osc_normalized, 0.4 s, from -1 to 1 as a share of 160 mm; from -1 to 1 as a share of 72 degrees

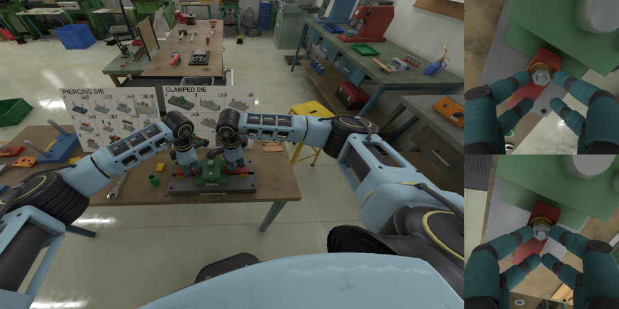R 464 -129 103, 1 -8 -100, 99 14 0, 15, tips 19 -16 131, 19 15 131, -19 7 128, -19 -8 128. L 492 47 103, -2 8 -100, -97 -25 0, 24, tips 19 20 131, 19 -20 131, -19 -18 130, -19 18 130. Base. Camera 127 -22 624, 59 -18 -79, -28 -96 0

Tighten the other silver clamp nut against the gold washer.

[-0.097, 0.056, 0.002, 0.002, 0.001, -0.705, 1.00, -0.001, -0.017, 0.008, 0.000, 0.031, 0.012, 0.000, 0.023, 0.004, 0.000, -0.023, 0.004, -0.042, -0.026, -0.001, -0.001, 0.000, 0.312, 0.83, 0.001, -0.025, -0.012, 0.000, 0.041, -0.018, 0.000, 0.046, -0.019, 0.000, -0.045, -0.019, 0.000, 0.000, 0.000]
